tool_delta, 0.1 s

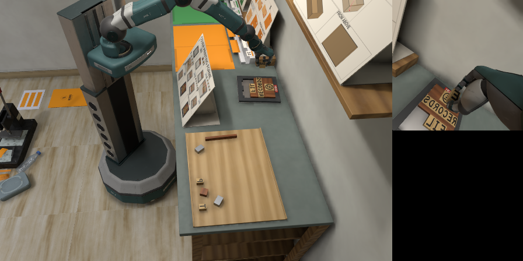R 356 1001 1277, 0 100 9, 100 0 -2, 15, tips 15 25 125, 16 66 125, 6 44 66. Base. Camera 1172, 0 77 63, 100 0 0

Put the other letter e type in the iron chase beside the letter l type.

R499500499500500500485t500506499i500494499m500500500 B509500530
